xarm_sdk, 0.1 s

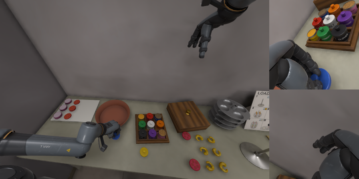R 577 -187 579, 0 0 -100, 100 0 0, 96, tips 17 -13 122, 29 106 123, 6 107 125, -18 107 121. L 371 166 117, 0 -1 -100, -86 51 0, 7, tips 17 -34 123, 24 -58 124, 6 -57 124, -13 -42 57. Base. Camera 133 12 724, 73 10 -67, 14 -99 0
right.set_servo_cartesian([576.9, -186.8, 578.5, 180.0, 0.0, 90.0])
right.set_gripper_position(850)
right.move_thumb(16.8, -12.7, 121.9)
right.move_index(29.1, 106.0, 123.5)
right.move_middle(5.6, 107.0, 124.6)
right.move_ring(-18.0, 106.8, 121.1)
left.set_servo_cartesian([370.9, 165.8, 116.5, -180.0, -0.5, -120.9])
left.set_gripper_position(59)
left.move_thumb(16.8, -34.3, 123.0)
left.move_index(24.5, -57.6, 123.9)
left.move_middle(5.6, -57.4, 124.0)
left.move_ring(-13.5, -41.9, 56.9)
base.move(0.0, 0.0, 0.0)

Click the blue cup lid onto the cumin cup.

right.set_servo_cartesian([577.2, -187.3, 578.1, 180.0, 0.0, 90.0])
left.set_servo_cartesian([402.4, 123.2, 119.6, -180.0, -0.5, -122.9])
left.set_gripper_position(0)
left.move_thumb(19.9, -57.6, 113.9)
left.move_index(23.5, -46.3, 119.3)
left.move_middle(5.6, -46.1, 118.6)
left.move_ring(-13.2, -41.2, 57.3)
